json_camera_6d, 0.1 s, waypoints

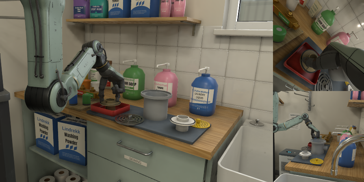R -111 40 1079, 10 99 9, 55 -13 82, 10, tips 77 40 139, 20 85 150, 8 52 89, -14 48 79. Camera 1265, 4 -97 -23
{"arm": {"position": [-0.111, 0.040, 1.079], "rotation": [-0.828, 0.027, 0.560, 0.552, -0.130, 0.823], "gripper": 0.010, "thumb": [0.077, 0.040, 0.139], "index": [0.020, 0.085, 0.150], "middle": [0.008, 0.052, 0.089], "ring": [-0.014, 0.048, 0.079]}}

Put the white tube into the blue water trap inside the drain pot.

{"arm": {"position": [-0.104, 0.016, 1.072], "rotation": [-0.826, 0.021, 0.563, 0.556, -0.131, 0.821], "gripper": 0.010, "thumb": [0.074, 0.040, 0.140], "index": [0.019, 0.085, 0.151], "middle": [0.008, 0.053, 0.088], "ring": [-0.014, 0.048, 0.079]}}
